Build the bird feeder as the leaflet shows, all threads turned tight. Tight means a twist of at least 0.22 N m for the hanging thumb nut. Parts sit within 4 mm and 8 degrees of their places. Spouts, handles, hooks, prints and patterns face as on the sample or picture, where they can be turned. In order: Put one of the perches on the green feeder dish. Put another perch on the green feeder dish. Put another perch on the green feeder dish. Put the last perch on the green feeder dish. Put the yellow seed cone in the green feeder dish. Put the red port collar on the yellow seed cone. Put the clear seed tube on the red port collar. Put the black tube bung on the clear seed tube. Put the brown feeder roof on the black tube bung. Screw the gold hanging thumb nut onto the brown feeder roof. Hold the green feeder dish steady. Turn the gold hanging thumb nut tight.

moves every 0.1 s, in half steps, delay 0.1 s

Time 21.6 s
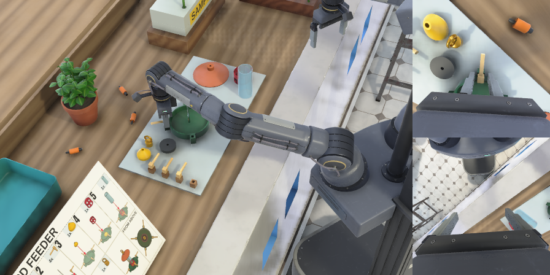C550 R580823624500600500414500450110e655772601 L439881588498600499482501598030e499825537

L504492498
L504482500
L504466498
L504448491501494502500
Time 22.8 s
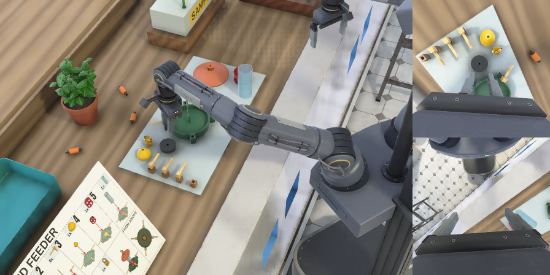C550 R580823624500600500414500449110e655773601 L444864565489599493445500584030e509808519

L522496414493462508500
L523500415492462506500
L523504415492464506500e535472468
L524510417492464506500e532478471
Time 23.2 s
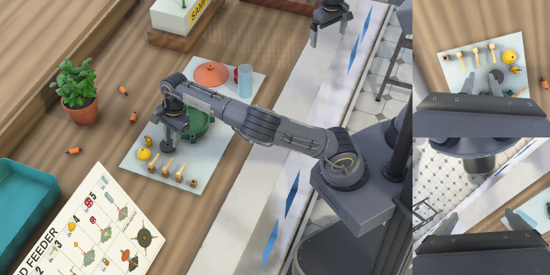C550 R581823624500600500414500450110e655772601 L448864546487598484423500564030e519798509

L522514418492464506500
L521526430493466504500
L518536440493470504500
L512540464496482502500
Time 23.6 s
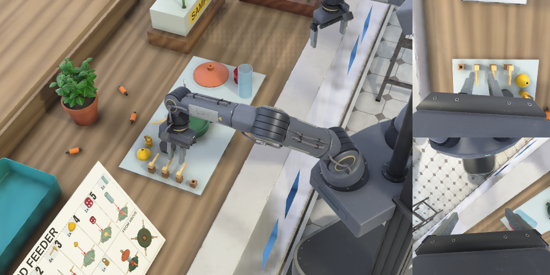C550 R581823624500600500414500450110e655773601 L452868532488596477411500545030e524794506

L506534486
L504520498
hold
hold
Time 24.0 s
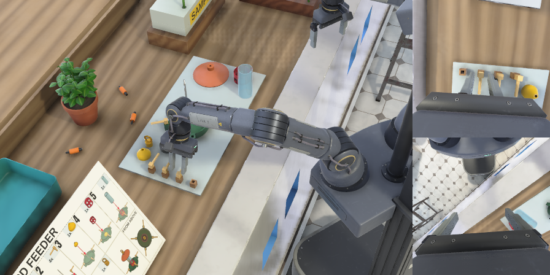C550 R580823624500600500414500449110e655773601 L453874529489596475409500541030e524795505

hold
L504512500
L504526500
L502532499
L502528499
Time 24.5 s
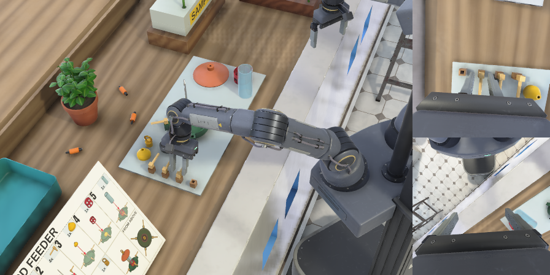C550 R581823624500600500414500450110e655773601 L453877529489596475409500541030e523796505

L503516501
L504506500
hold
L504498498500500500478
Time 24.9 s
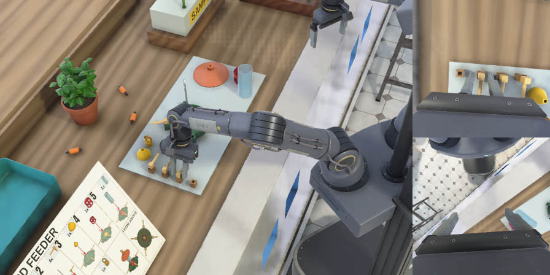C550 R580823624500600500414500449110e655773601 L453881529489596475409500541030e522797505

hold
hold
hold
hold
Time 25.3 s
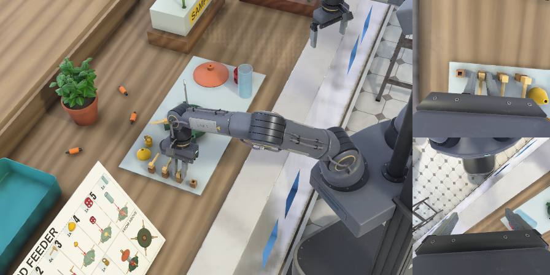C550 R580823624500600500414500450110e655773601 L453881529489596475409500541014e522797505

hold
L502496499
L502482499500500500495
L502466499
L504452500500498500500
